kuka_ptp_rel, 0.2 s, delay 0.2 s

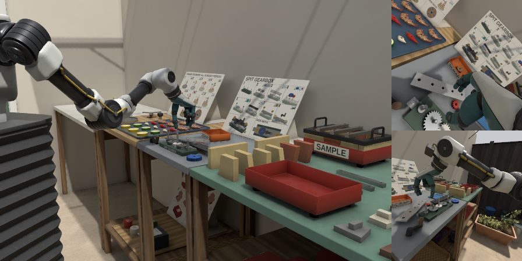R joints 41 12 73 -2 -78 18, 630 -360 94, 0 0 -100, 92 -39 0, 55, tips 15 12 124, 24 82 126, 7 82 125, -10 40 65, -22 40 57. Torso joints 377. Base. Camera -783 -1009 386, 90 38 -20, 38 -92 -1

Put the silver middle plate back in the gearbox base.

PTP_REL {A1 2.05, A2 0.04, A3 -6.05, A4 2.15, A5 3.93, A6 -3.94}
GRIP(55.5)
